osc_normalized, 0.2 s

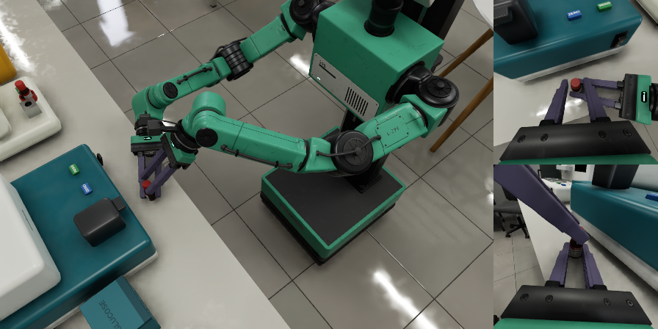R 668 -70 17, 51 81 -29, 84 -54 0, 23. L 663 -69 64, 67 -16 -72, -23 -97 0, 31. Camera 760 417 843, -33 -42 -85, -79 61 0

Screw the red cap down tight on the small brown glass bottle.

[0.001, -0.002, 0.000, 0.000, 0.000, 0.000, 1.00, -0.001, -0.012, 0.000, -0.002, -0.002, 0.369, 0.36]
